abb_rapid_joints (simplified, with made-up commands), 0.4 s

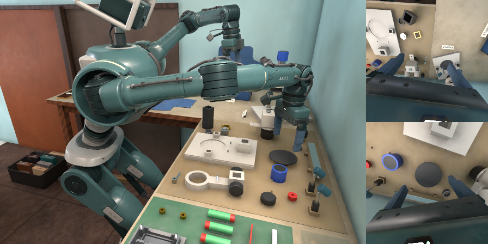R joints 103 15 -109 61 108 -84 26, 580 -105 83, 0 -1 -100, -29 96 -1, 104. L joints 132 46 -106 106 116 -90 35, 425 185 241, 13 -5 -99, 38 92 0, 110. Torso joints 264. Base. Camera 325 -852 472, -9 91 -41, 100 10 -1
T_ROB_R: MoveAbsJ [103.2,15.2,-108.8,61.2,108.4,-83.5,25.7], v10, fine, tool0;
T_ROB_R: g_MoveTo 104.0;
T_ROB_L: MoveAbsJ [131.7,46.1,-106.4,106.4,116.4,-89.7,35.0], v10, fine, tool0;
T_ROB_L: g_MoveTo 110.0;
Set_torso [263.7];
Set_base [0.0,0.0,0.0];

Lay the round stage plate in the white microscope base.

T_ROB_R: MoveAbsJ [101.9,15.0,-108.8,60.6,107.7,-82.6,25.1], v40, fine, tool0;
Set_base [-0.1,0.0,0.0];
